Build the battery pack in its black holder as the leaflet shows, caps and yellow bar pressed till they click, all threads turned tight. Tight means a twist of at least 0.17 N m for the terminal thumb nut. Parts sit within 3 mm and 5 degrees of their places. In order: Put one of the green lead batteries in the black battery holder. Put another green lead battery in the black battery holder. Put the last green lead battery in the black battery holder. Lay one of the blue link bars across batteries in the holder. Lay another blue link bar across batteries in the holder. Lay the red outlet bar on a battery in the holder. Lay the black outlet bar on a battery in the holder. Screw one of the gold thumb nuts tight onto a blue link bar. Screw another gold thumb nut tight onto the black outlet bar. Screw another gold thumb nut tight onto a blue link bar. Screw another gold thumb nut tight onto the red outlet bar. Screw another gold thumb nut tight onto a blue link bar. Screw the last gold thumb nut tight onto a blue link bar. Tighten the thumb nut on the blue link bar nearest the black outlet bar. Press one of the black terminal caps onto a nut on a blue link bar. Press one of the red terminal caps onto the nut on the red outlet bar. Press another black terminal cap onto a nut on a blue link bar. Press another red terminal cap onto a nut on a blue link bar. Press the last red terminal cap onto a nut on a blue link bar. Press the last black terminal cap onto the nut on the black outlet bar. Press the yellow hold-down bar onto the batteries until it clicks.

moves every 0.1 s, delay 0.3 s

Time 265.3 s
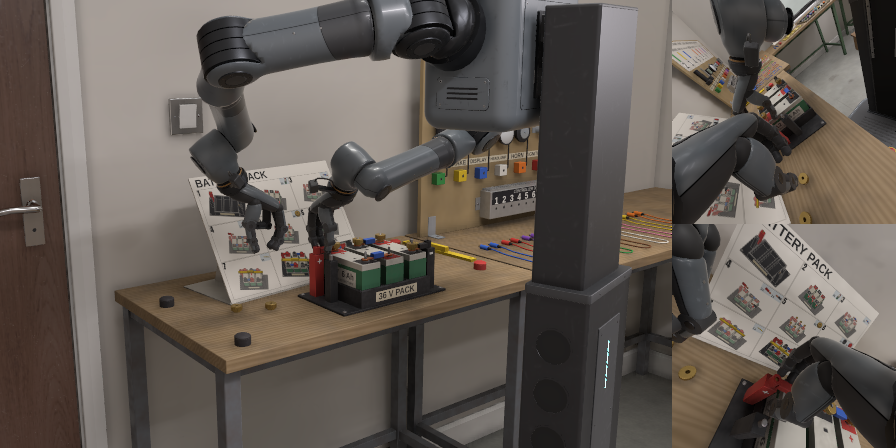C512 R493601664500600501454499589034t519523623i526573625m506574624r484582622e582542690 L462596633500600500420500439025t516474624i525432624m506433624r487460567e460499551

R486500527i499494499m500496500
R479500509i500499500m500501500
R474500493m500501500 L498501499
R470499484m500501500r500501500
R476498471t511508501
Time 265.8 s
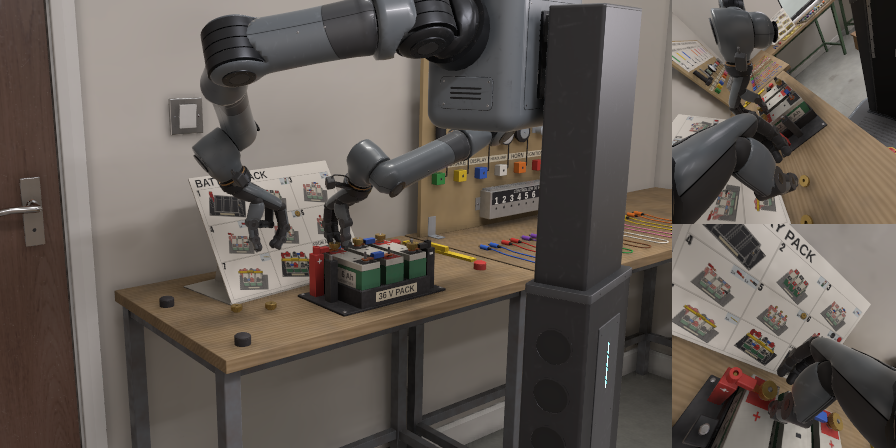C512 R499602676500600500454500589035t517521624i526573625m506572625r485572621e590538696 L464595634500600500420500440025t516474624i525432624m506433624r487460567e460499551

R493499461t508510500e484508484 L497501498
R512500471t504506500e501505494
R527499496t500501500 L502499501
R536501511t498499500r500495500
R540504517t498498500r501490499 L504498502
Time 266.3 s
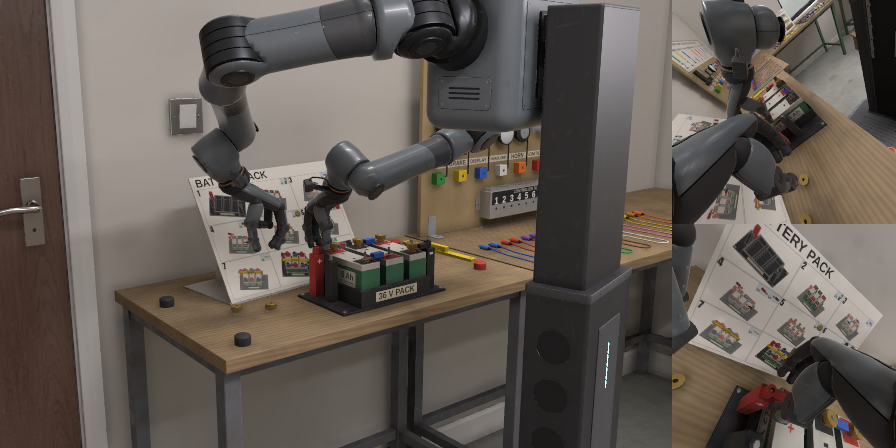C512 R489602665500600500454500589036t518520624i526573625m506573625r485573621e579542689 L463596633500600500420500439025t516474624i525432624m506433624r487460567e460499551

R526505526r501492499
R502502534m500490498r500498500e508489513 L503499501
R485500527i499494499m500497499r500501500e493491507
R477500509i500499500m500499500r500502500e484498499 L499501500
R479500492500497500500m500501500 L497501498
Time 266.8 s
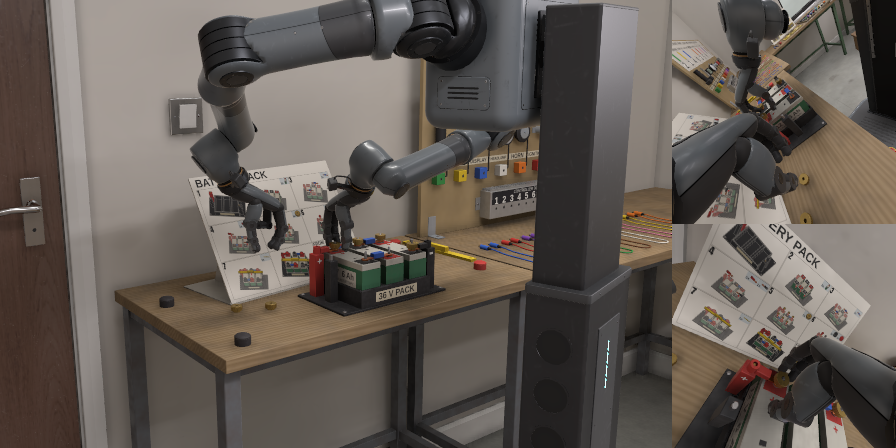C512 R501602670500600500453500588039t517521624i526577625m506575625r485572621e591540695 L463596633500600500421500439025t516474624i525432624m506433624r487460567e460499551

R484499484500493501500t505504500 L498500498
R494498484500489501500t509507500 L499500499
R509499491500485500500t507508499
R514500496500480500500t502503499
R509500500500476501500t499500500e516482518
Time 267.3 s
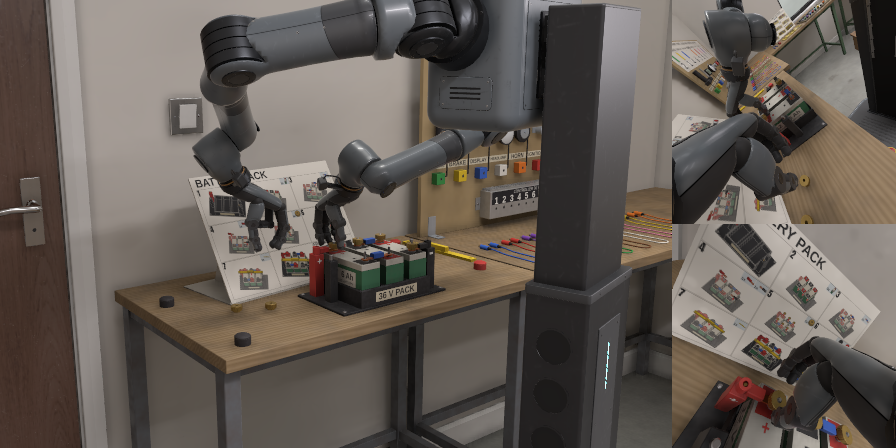C512 R494602673500600500449500586041t512515624i526573625m506573624r485573621e586538695 L463596634500600500420500440025t516474624i525432624m506433624r487460567e460499551

R503500502499482501500
R501500501499492500500
hold
hold
Rt500501500i500497499m500499500
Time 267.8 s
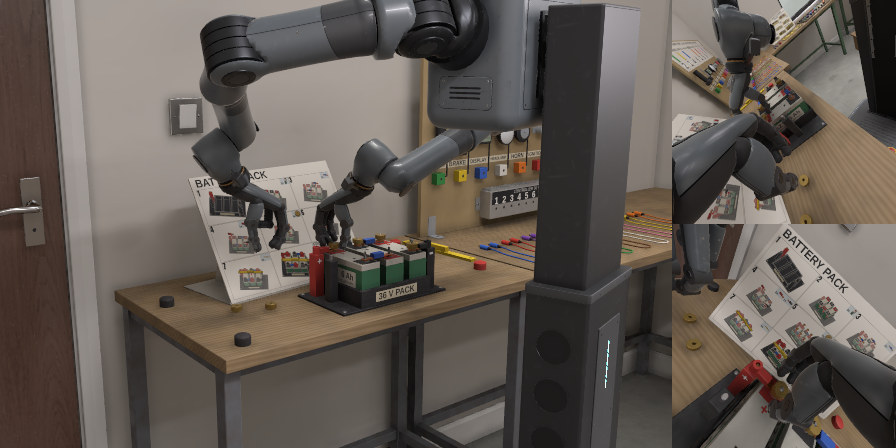C512 R497602671500600500423500564035t517521623i526573625m506573624r485573621e592532702 L463596633500600500420500439025t516474624i525432624m506433624r487460567e460499551

R500501500500501500500t500505500i499494499m500495500r500496500
R501500501
R501499501500501500500t500504500i500496500m500495500r500496500
R500499500t500504500i500497500m500495500r500496500
R500500499500501500500t500504500i500497500m500495500r500496500
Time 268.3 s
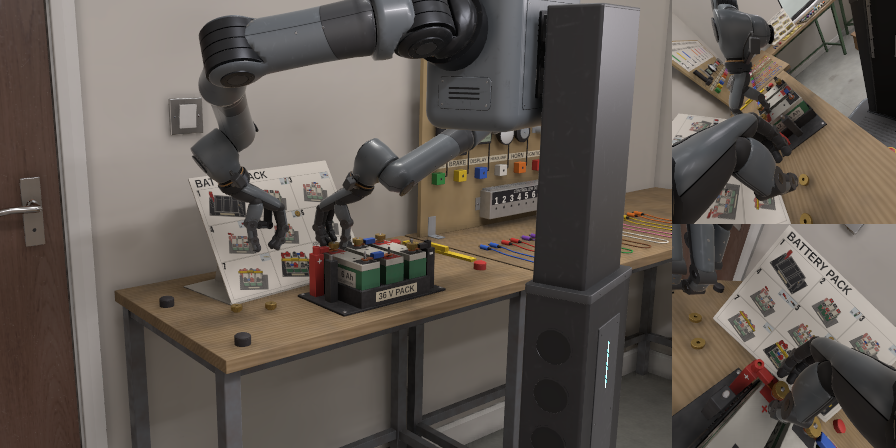C512 R497602671500600500422500563032t517522623i526570624m506571624r485572621e592532702 L463596633500600500420500439025t516474624i525432624m506433624r487460567e460499551

Ri500496500m500495500r500496500
R500500500500501500500t500504500m500495500r500496500
Rt500499500i500496500m500501500r500496500
Rt500507498i500497499m500498499r501494500
R500500500500501500500t502523492i499490496m500494497
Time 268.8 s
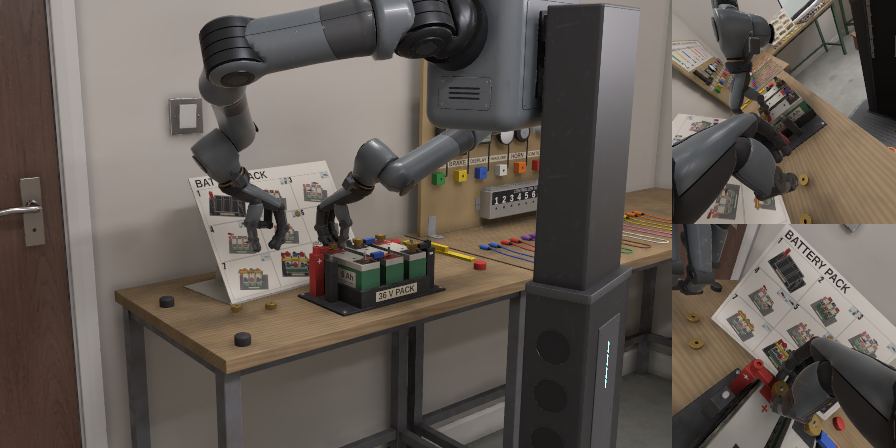C512 R497602671500600500423500564019t517528624i525564624m506564625r486565621e592532702 L463596633500600500420500439025t516474624i525432624m506433624r487460567e460499551

Rt503529489i499487495m500491497
R500500500500503500500t502523492i499489496m500493497
R500500501500508500500t503526490i499487495m500492497
R500500501500516500500t504529488i499485494m500490496
R501500501500524500500t504525490i499487495m500491496
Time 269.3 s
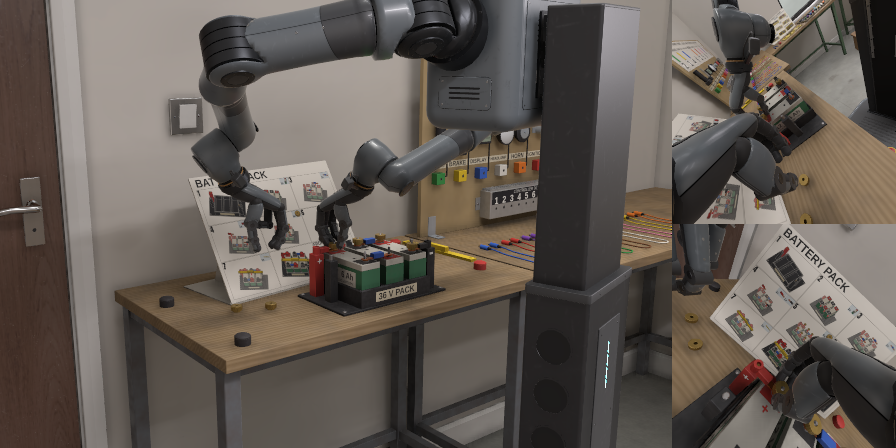C512 R497602671500600500424500565015t517531623i525562624m506562624r486559621e592533702 L463596633500600500420500439025t516474624i525432624m506433624r487460567e460499551

R501500501501529499500e485516481
R501500501501531499500t506526489i499486495
R501500501501531500500t508530487i499484494m500489495
R502500501500529500500t509533485i499482493m500487495
R503500501500525499500t511534483m500486494e486510481
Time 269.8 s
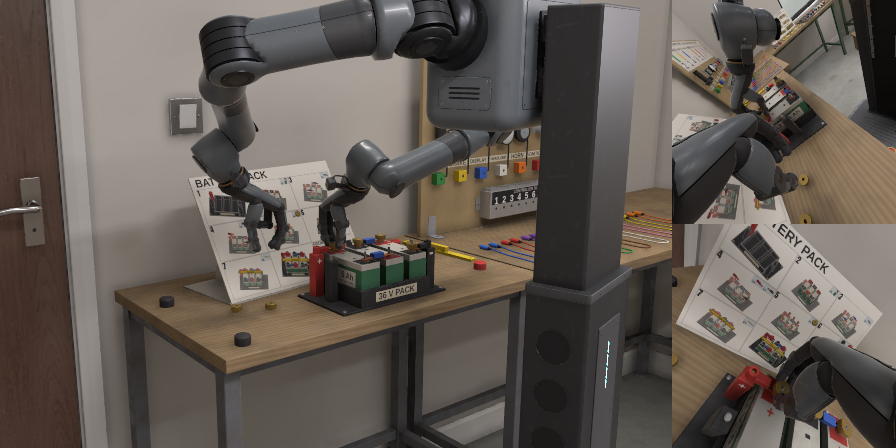C512 R497602671500600500451500587014t514532622i525562624m506563624r486558621e588539695 L463596633500600500420500439025t516474624i525432624m506433624r487460567e460499551

R504500500500519499500
R504500501500511499500 L502499501
hold
Rt513534484
R504500501500501500500
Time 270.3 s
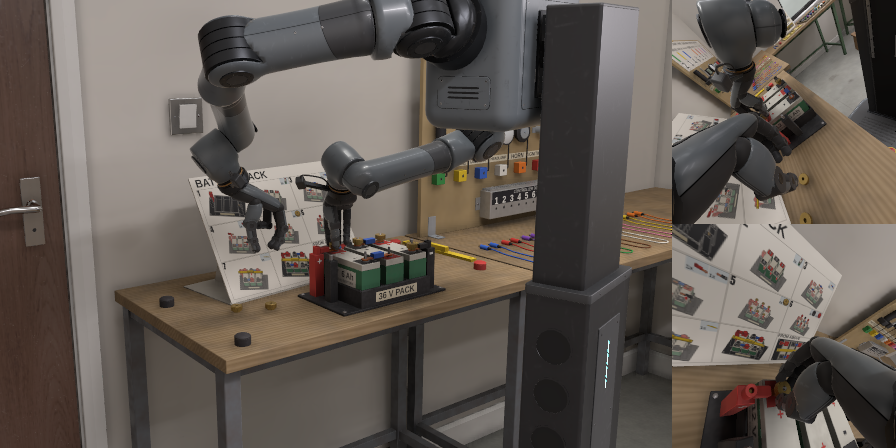C512 R496602671500600500497500600013t512533622i525561623m506564625r486558621e580546684 L462596633500600500420500439025t516474624i525432624m506433624r487460567e460499551

R504500500 L501499500
Rt514534483
hold
Lt500504501i500494502m500497501r500500501
Lt500515502i502482503m500488502r500501513
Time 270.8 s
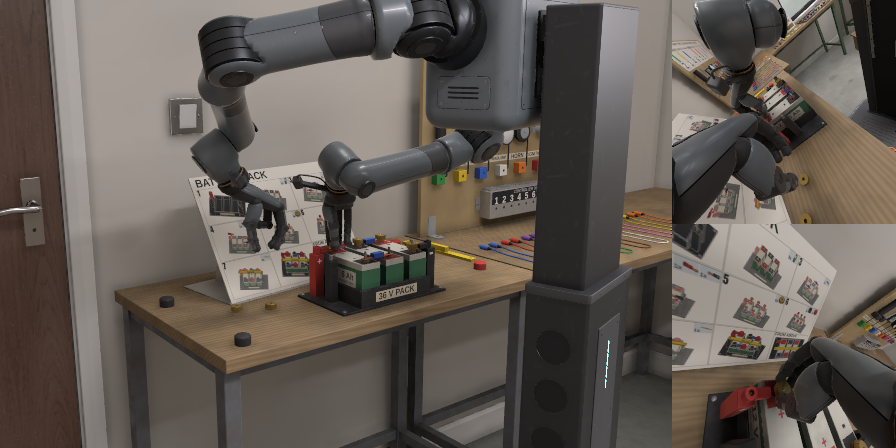C512 R496602671500600500501500600013t512533622i525561623m506564625r486558621e580547683 L463596633500600500420500439025t516474624i525432624m506433624r487460567e460499551

Rt514534483i498481492m500485493 Lt500528500i502473501m500474502r500492537
Lt501532497i503469497m500470500r497456552
Lt501524496m500476499r495439540
Lm500484498r496449516
Lr497471500
